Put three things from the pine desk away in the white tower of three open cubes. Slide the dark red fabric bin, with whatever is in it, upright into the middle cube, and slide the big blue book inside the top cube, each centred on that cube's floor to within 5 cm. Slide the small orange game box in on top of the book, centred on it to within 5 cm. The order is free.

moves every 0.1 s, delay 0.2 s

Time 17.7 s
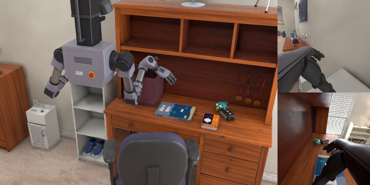C526 R555729778532587538583494444096t515488623i526605624m505606625r484606622l460602603e485739719 L361720854531570564578519441096t515512623i526395624m505394625r484394622l460398603e337736745

hold
R502505492499500496500 L504501504501501496500t500497501i500503501m500504500r500504500l501503501
R505513480497499489500 L511502510502503490500t500493501i499507501m500507500r501507500l501505503
R505517472496498484500 L516502513503504487500t500490501i499510501m500510500r501510500l502507503
R503516471495497483500 L517502514504504486500t500489500i499510500m500511500r501510500l501506503
R501512474495496484500 L516501514504503486500t500490500i499510500m500511500r501511500l501505502
R498510477495494485500 L515500513503503485500t500489500i499510500m500511500r501511500l501506502
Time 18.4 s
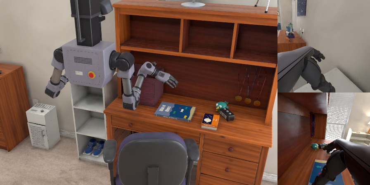C526 R557734769546582535581477447096t515488623i526605624m505606625r484606622l460602603e482743708 L367721858544563564578509438085t515503624i525404626m505402625r485402622l462404606e338736746

R497509479495492485500 L515499512503503485500t500489500i499510500m500511500r501511500l502508502
R498506484495491485500 L515498510503503486500t500489500i499510500m500511500r501511500l502509502
R502503490495491486500 L516497509503504486500t500495500i499506500m500507500r501506500l502509501
R505501496495490487500 L516496508504504485500t500492500m500502500r500505500l502508500
R507500501495489487500 L516494506504504485500t500501500i500502500m500501500r500501500l500500499
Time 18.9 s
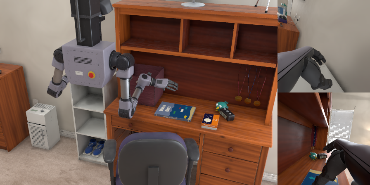C526 R557738759563570534577450461096t515488623i526605624m505606625r484606622l460602603e476745684 L376719865563544564574492433052t515487624i524419626m505420625r486420622l464416609e342737749

R509500505495489488500 L517493503504504486500t500498500i500504500m500503500r500503500l500500499
R511501508495489488500 L517491503504503486500t500498500i500502500m500501500l501503500
R512500510495488489500 L516490502504503486500t501484497i499508498m500504499
R512501510494487489500 L515490501504504486500t500499500i500501500m500502500
R511503509494487490500 L514491500503504486500t500498500i500502500
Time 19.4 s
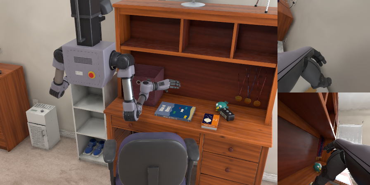C526 R562737761570558541569429483096t515488623i526605624m505606625r484606622l460602603e485743671 L386714867576520562565478427045t515483624i523424626m505423625r487424622l465422609e346738749

R510505509494487491500 L513489501504504485500t499506501i500497500
R510506509493487491500 L513488500504503485500i500499500
R510507509492486492500 L512488500503503486500
R510509507491486493500 L511488499503503486500
R510511505491487494500 L510488499504504485500
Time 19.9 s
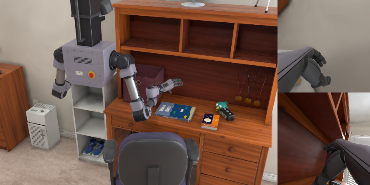C526 R568739767569551551556417508096t515488623i526605624m505606625r484606622l460602603e500738662 L394708867582495557552467421041t515481624i523425625m505425625r487424622l466424609e350739749

R510513504490487494500 L510488499504504485500
R510514503489487495500 L508488499503503486500
R511516501488488496500 L507487499503503486500
R508512499491491498500 L505491498503502489500
R504505499496496499500 L502496499
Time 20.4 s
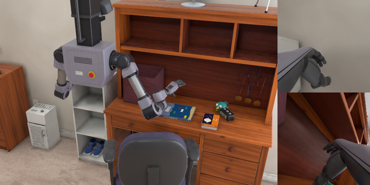C526 R573746769561555557541416536096t515488623i526605624m505606625r484606622l460602603e515729656 L399700866580469551537460416041t515481624i523425625m505425625r487424622l466424609e354740749

R500501500
hold
hold
hold
hold
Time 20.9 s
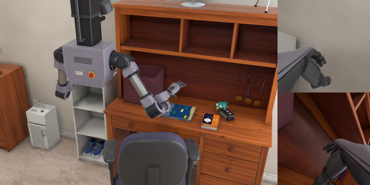C526 R574749769559557557538418543096t515488623i526605624m505606625r484606622l460602603e520725654 L399698866579462549533459415041t515481624i523425625m505425625r487424622l466424609e356741748

L500502498500501499500
L501504492501502498500
L501508485502504496500
L501512477503505493500
L498514469505506490500
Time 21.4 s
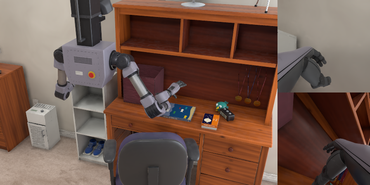C526 R574749769559557557538418543096t515488623i526605624m505606625r484606622l460602603e520725654 L400699864579460547531459414041t515481624i523425625m505425625r487424622l466424609e355741747

L494515463505505488500
L487516458505504485500
L480517453505501482500
L471516451503497481500
L463517450501493480500e475484447
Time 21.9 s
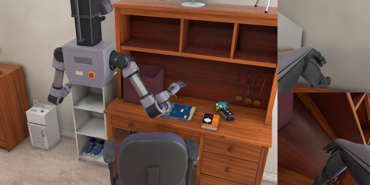C526 R574748769559557557538418543096t515488623i526605624m505606625r484606622l460602603e520725654 L396706844571439536514462409041t515481624i523425625m505425625r487424622l466424609e347742729

L457517451500489480500e472479450
L450519452497485480500e473475451
L449521454494482482500
L449523454492480484500
L452523456491480488500
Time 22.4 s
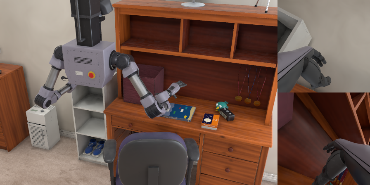C526 R574749769559557557538418543096t515488623i526605624m505606625r484606622l460602603e520725654 L372716818536420548517455413041t515481624i523425625m505425625r487424622l466424609e334733701

L456522458490480491500
L464519463490482493500
L472515469491485494500
L479511476493489496500
L487507486496493498500
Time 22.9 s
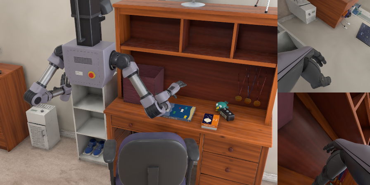C526 R574749769559557557538418543096t515488623i526605624m505606625r484606622l460602603e520725654 L347728797501428569536435433041t515481624i523425625m505425625r487424622l466424609e325717682

L494503494498497499500
hold
hold
hold
hold
R500500500500499500500
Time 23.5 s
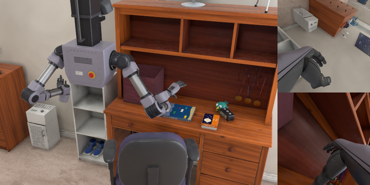C526 R574749769559557557538418543096t515488623i526605624m505606625r484606622l460602603e520725654 L342731791493432573539430440041t515481624i523425625m505425625r487424622l466424609e323712678

R500499503499497501500
R500497510497493501500
R499494518495487502500
R498492522492482503500
R496490522489479505500
R495490519486477506500
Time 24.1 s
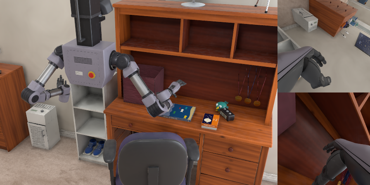C526 R574748773552561561534421550096t515488623i526605624m505606625r484606622l460602603e524722655 L342731791493432573539431440041t515481624i523425625m505425625r487424622l466424609e323712678

R493490514484477505500
R495490507483480505500
R495491501483484505500
R496492497484487504500
R498493496487490502500
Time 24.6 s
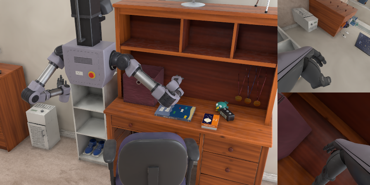C526 R570743782521580556515440579096t515488623i526605624m505606625r484606622l460602603e542706658 L342731792493432573539431440041t515481624i523425625m505425625r487424622l466424609e323712678

R499495497492494501500
R499498498496498501500
R500500499
hold
hold
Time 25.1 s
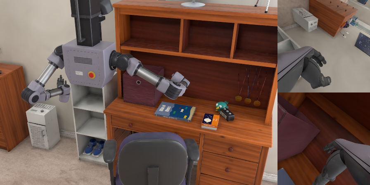C526 R568741780510590542504458591096t515488623i526605624m505606625r484606622l460602603e549695661 L342731792493432573539431440041t515481624i523425625m505425625r487424622l466424609e323712678

hold
B500495499
B499486495
B498473491
B497462488
B497451485
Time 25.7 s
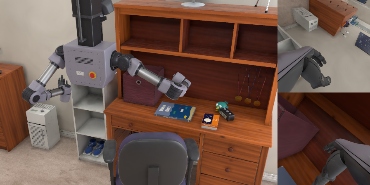C526 R572741777510590542506458590096t515488623i526605624m505606625r484606622l460602603e551695659 L346730791494432573539431439041t515481624i523425625m505425625r487424622l466424609e325712678

B496444482
B496438480
B495436479
B495436479
B495437480
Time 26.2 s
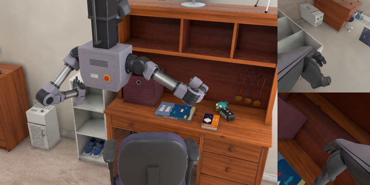C526 R604741755513590541511458590096t515488623i526605624m505606625r484606622l460602603e573695640 L379731783498432574535430437041t515481624i523425625m505425625r487424622l466424609e349712672

B496442482
B496447483
B497456485
B497465488
B498477492
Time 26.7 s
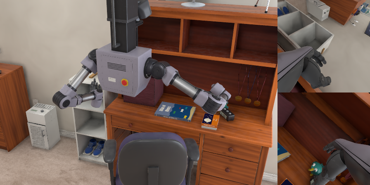C526 R636741728516590540518458589096t515488623i526605624m505606625r484606622l460602603e598695615 L414731772503432574530430435041t515481624i523425625m505425625r487424622l466424609e377712663

B499489497
hold
hold
hold
hold
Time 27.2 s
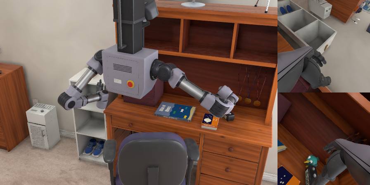C526 R644741721516590540519458589096t515488623i526605624m505606625r484606622l460602603e606695606 L423731769505432573529431434041t515481624i523425625m505425625r487424622l466424609e386712660

hold
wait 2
Rt500498500i500503499m500501500
Rt500491496i501511494m500507496r500503498l500501499
Rt500483491i502520487m500516490r499508495l499507496
Rt500479487i503522484m500518487r498517489l497515488
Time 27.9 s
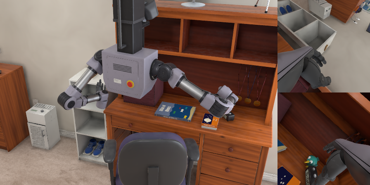C526 R644741720517590539519458589096t515487623i526606624m505606625r484606622l460602603e606695606 L423731769505432574529431434041t515481624i523425625m505425625r487424622l466424609e386712660

Rt500483489m500517487r498523483l496519484
Rt500490491i501508491l496518482
Ri500504495m500508493
Rr500504496
Rl500502497
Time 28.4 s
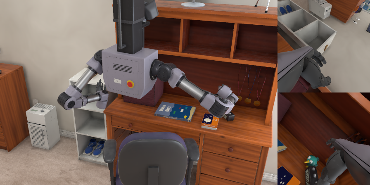C526 R644741720517590539519458589096t515464609i529630607m505629610r481629605l456619589e606695606 L423731769505432574529431434041t515481624i523425625m505425625r487424622l466424609e386712660

R500502500 L500502500
R500505500e500505500 L500505500e500505500
R500506500e501506500 L500506500e499507501
R500503500 L500503500
hold
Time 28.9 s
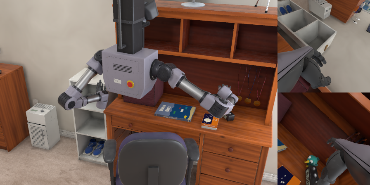C526 R644742720517590539519458589096t515463607i529632604m505633606r481633602l455624583e606697606 L423732769505432573529431434041t515481624i523425625m505425625r487424622l466424609e386713660

hold
hold
R486506516500496500500t500502502i500498502m500498502r500498502l501497504
R472511532500492501500t500506504i499494505m500494505r501494505l501494507
R464513540500491501500t500508508i499491508m500491508r501491508l502492509
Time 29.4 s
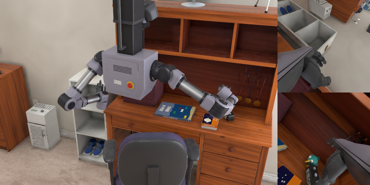C526 R644743721517590539519458589096t515463607i529632604m505633606r481633602l455624584e606697606 L423732769505432574529430434041t515481624i523425625m505425625r487424622l466424609e386714660

R465513538500491501500t500511509i499489509m500489509r501489509l502491509
R467512536500491501500t500511507i499489509m500489509r501489509l502491508
R467512537500491501500t500511505i499489508m500489508r501489508l502490508
R467512537500492501500i499489507m500489507r501489507l502490507
R466513538500491501500t500505502i499489506m500489506r501489507l502491506
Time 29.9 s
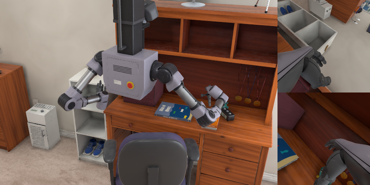C526 R625750741508591541504458591096t515476617i527619616m505619618r483619613l458611597e595722624 L423732769504432574529430434041t515481624i523425625m505425625r487424622l466424609e386714660

R467513537500491501500t500503501i499489505m500489504r501489505l502491505
R467513537500491501500t500503502i499490504m500489503r501489503l502492504
R466512538499491502500t500505503i499491502m500489501r501489501l501493503
R466512538499491501500t500507503i499492501m500490500r501489500l501497502
R466513538500491501500t500509502i499492500m500490500r501489500
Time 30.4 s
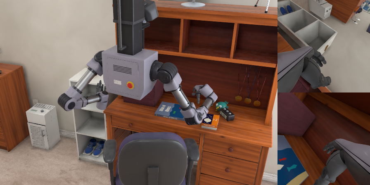C526 R607758762499591541490459590096t515484622i526602625m505602625r484602622l461596606e581736647 L423732769504432574529430434041t515481624i523425625m505425625r487424622l466424609e386714660

R467513536500491501500t500510502m500495500r500496500l501497501
R467513537500491501500t500509501i500495500m500495500r500496500l501494502
R468512537500492501500t500509500i500495500m500496500r500497500l501494502
R466512538500491501500t500505500i500499500m500499500
R468512534500492501500t500507501i500495500m500497500
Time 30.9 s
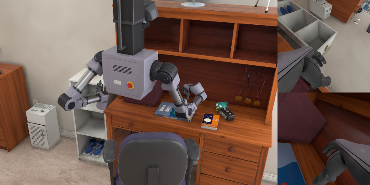C526 R588765783490591540475459588078t515498625i525591625m505590625r485590622l463590608e569738670 L423732769505432574529430434041t515481624i523425625m505425625r487424622l466424609e386714660

R481507521500495501500t499500500i500499500m500499500
R494502507t500502500
R501500499
Rt500502499
R500503500t500503500i500497500m500499500
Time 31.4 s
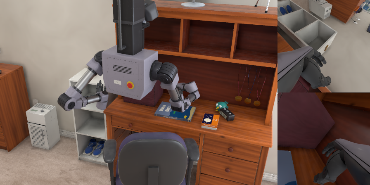C526 R577768794485591538467459585069t515504625i524588625m505588625r486588622l463588609e564733684 L423732769505432573529431434041t515481624i523425625m505425625r487424622l466424609e386714660

R501513501t500499500i500499500m500501500
R502524500t500503500i500499500m500499500
R501528500t500500499i500501500m500501500
R500527499i500501500
R496518490t500499500
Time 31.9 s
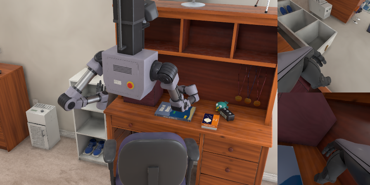C526 R578776794485591538468459585066t515506625i524587625m505588625r486588622l463588609e564733685 L423732769505432574529430434041t515481624i523425625m505425625r487424622l466424609e386714660

R493508480500501499500
R491503473
R489502470
R489502470t501496500
R489502470t501495500
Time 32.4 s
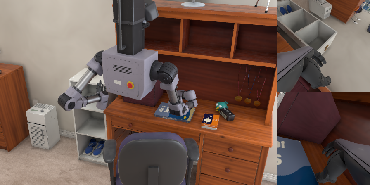C526 R575782786486591539468459585064t514509624i524587625m505588625r486588622l463588609e561737678 L423732769505432573529431434041t515481624i523425625m505425625r487424622l466424609e386714660

R489502470t502494500
R488502470
R488502470t502494500
R488502470
R489502471t503494499
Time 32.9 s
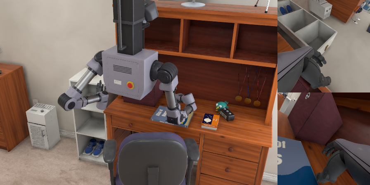C526 R569782771487591539468459585065t514508625i524587625m505588625r486588622l463588609e555744662 L423732769505432573529431434041t515481624i523425625m505425625r487424622l466424609e386714660

R491500474t503492499i500503500m500502500r500502500l500502500
R495491485t503488499i501506500m500505500r499505500l499505499
R499478498t502484499i501509500m500508500r499509500l498507497
R503465507t501484498i501510500m500510500r499510500l498508497
R504461509t500490498m500511500r499511500
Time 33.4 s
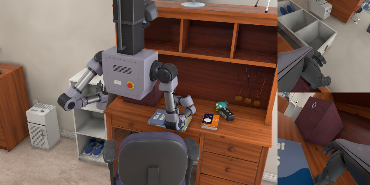C526 R565779760486591539468459585078t516499624i525592626m505591625r485591622l463591608e551746649 L423733769505432574529430434041t515481624i523425625m505425625r487424622l466424609e386714660

R502475505t499495499i501509499m500511499r499511499l498509496
R500491501t498496498i501511496m500511497r499511497l498509495
Rt498492496i501512494m500511495r499510495l497512492
Rt499491495i501511493m500511494r499511494l497513491
Rt500490495i501511493m500511493r499510493
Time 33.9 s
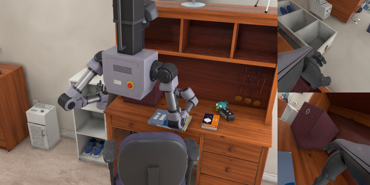C526 R566766762486591539468459585096t515483621i526607623m505609624r484609620l460601604e555745652 L423732769505432574529431434041t515481624i523425625m505425625r487424622l466424609e386714660

Rt500491494i501511493m500511493r499510493l498511491
hold
hold
R518500487498493498500t500499498i500501499m500501499l499502498
R535500473496487496500r500501499
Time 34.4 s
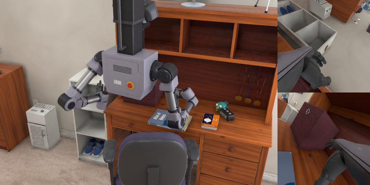C526 R566766762486591539468459585096t515470613i528623613m505624614r482623611l457616592e555745652 L423732769505432574529431434041t515481624i523425625m505425625r487424622l466424609e386714660

R544500467495484495500l500501499
R543500467495484496500
R541500468495484496500
R541501468494484495500
R542501469494484495500
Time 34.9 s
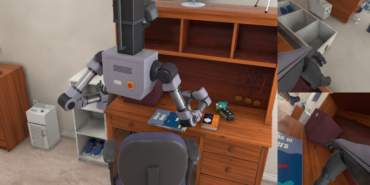C526 R584766747484595528445468577096t515470612i528623613m505625614r482624610l457618590e573740647 L423732769505432573529431434041t515481624i523425625m505425625r487424622l466424609e386714660

R542500469494484495500
R541500468495484495500
R541501468495484495500
R541501468494484495500
R541501468494484494500
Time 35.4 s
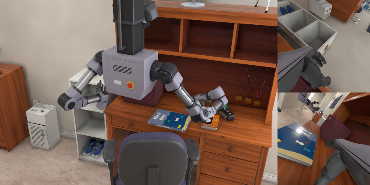C526 R607766729486598515422480559096t515470612i528623613m505625614r482624610l457618590e590730646 L423732769505432573529431434041t515481624i523425625m505425625r487424622l466424609e386714660

R541501468494484494500
R538501469494485495500
R523500482496491497500
R508500494
hold
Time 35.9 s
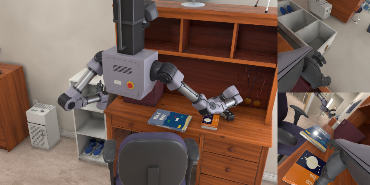C526 R628767712492600503407492537096t515470612i528623613m505625614r482624610l457618590e602719649 L423732769505432574529430434041t515481624i523425625m505425625r487424622l466424609e386714660

hold
hold
hold
R499512500
R498523501500500499500t500500502i500498502m500498502r500498501l500498502
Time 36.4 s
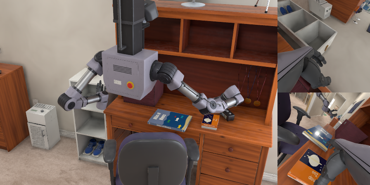C526 R628767712493600502407493536096t515470612i528623613m505625614r482624610l457618590e603718650 L423732769505432574529431434041t515481624i523425625m505425625r487424622l466424609e386714660

R497527501t500502503i500498501m500499500r500497502
R498525501t500507504i500495502m500497501r501493505l501494505
R500524500t500501502i500496502m500497502r500498502l501497502
R501522500t500503502i500496503m500496504r500497503l501496504
R500514500i500498502m500496503r500496503l501496503
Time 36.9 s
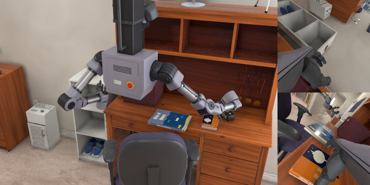C526 R627778712494600502407493536096t515473615i528620615m505622615r482620613l458614594e600720652 L423732769505432574529430434041t515481624i523425625m505425625r487424622l466424609e386714660

Rt500503501i500497503m500495504
Rt501500500i500497502m500494503r501494503l501495503
Rt500496498i500496503m500495503r501495503l501496503
Ri499495503m500495503l501496503
Rm500496503r500496503l501496503
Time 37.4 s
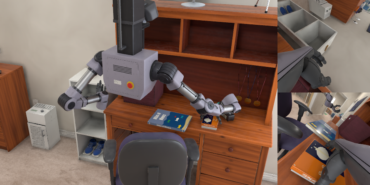C526 R628783712494600502407493536096t515475617i527615619m505615620r483614617l459608599e600721654 L423732769505432574529430434041t515481624i523425625m505425625r487424622l466424609e386714660

Ri499495503m500495503r500496503l501496503
Ri500499500m500495503r500495503l501497503
Ri500501500m500495502r501494502
Ri500501499m500495501r500498500l501496502
Rm500495500l501496502
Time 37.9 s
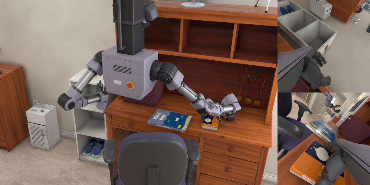C526 R627783712494600502407493536096t515471615i526611621m505608625r484608621l460602603e600721654 L423732769505432573529431434041t515481624i523425625m505425625r487424622l466424609e386714660

Rm500495500r500501500l501495502
Rt500507504i500496502m500499501r500498501l500502499
Rt500518508i499489504m500496501r500496501
Rt500525510i499485505m500494501r500496501
Rt500515505i500492502m500494500l500501500
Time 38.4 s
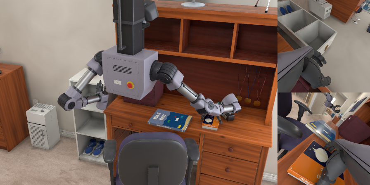C526 R628783712494600503407493536096t515473617i526610622m505603626r484606622l461597606e600721654 L423732769505432573529431434041t515481624i523425625m505425625r487424622l466424609e386714660

Rt500518504i499488504m500486499r500497501
Rt500519504r500496501l501497501
Ri499485505m500484500r500495501l501496502
Rt498514502i499482505
R498495500t498515503i499480506m500483501r500494501l500499501
R498481500
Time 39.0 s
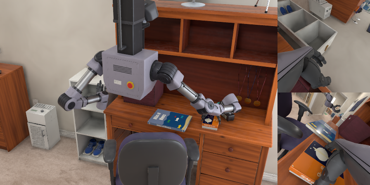C526 R628783712494600502407494536096t516485621i526608623m505604625r484605622l461597606e600721654 L423732769505432573529430434041t515481624i523425625m505425625r487424622l466424609e386714660

R498468500t498517503i499479505m500483500r500494501
R498462501
R493463501501500501500t498521504i499479505m500483500r500494501
R485463500501500503500
R479463500501501504500t497522503i499477505m500481499r501492502
